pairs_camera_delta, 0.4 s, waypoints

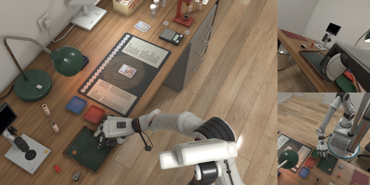R -175 243 1392, -54 57 62, -84 -30 -45, 0, tips 30 63 114, 25 66 176, 8 62 106, -14 57 94, -32 55 84. Camera 1317, -2 -54 -84

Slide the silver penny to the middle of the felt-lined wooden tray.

position x=-29 y=+6 z=-1 rotation rx=-0.2 ry=-1.3 rz=-1.2 thumb thumb_x=+1 thumb_y=+0 thumb_z=+1 index index_x=-1 index_y=+2 index_z=+0 middle middle_x=+0 middle_y=+0 middle_z=+0 ring ring_x=+0 ring_y=+0 ring_z=+0 little little_x=+0 little_y=+0 little_z=+0
